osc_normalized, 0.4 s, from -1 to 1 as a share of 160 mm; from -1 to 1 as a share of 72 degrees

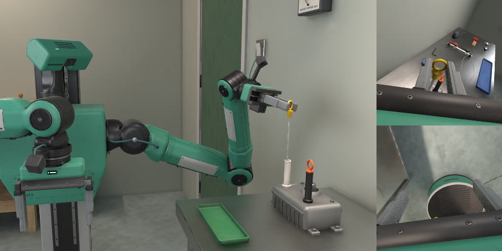R 574 60 82, 0 0 -100, 0 -100 0, 110. L 441 622 278, 89 40 -21, 43 -89 13, 23. Camera 1280 157 392, -96 23 -18, 23 97 0

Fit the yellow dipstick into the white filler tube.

[0.000, 0.000, 0.000, 0.000, 0.000, 0.000, -1.00, 0.010, -0.004, -0.213, 0.000, 0.000, 0.000, 1.00]
